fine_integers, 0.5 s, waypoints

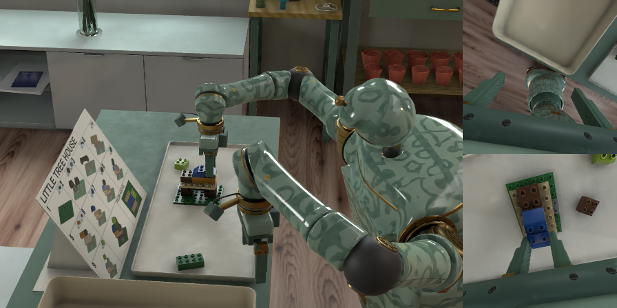R 453 -436 887, 1 0 -100, -28 -96 0, 30. L 462 164 1059, 0 0 -100, 0 -100 0, 110. Base. Camera 720 1307 2002, -16 -84 -52, -98 18 1
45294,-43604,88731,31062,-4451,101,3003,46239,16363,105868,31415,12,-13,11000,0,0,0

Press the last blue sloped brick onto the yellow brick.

45098,-43568,87531,31069,-4453,54,0,46224,16341,105888,31414,10,-4,11000,-8,15,1
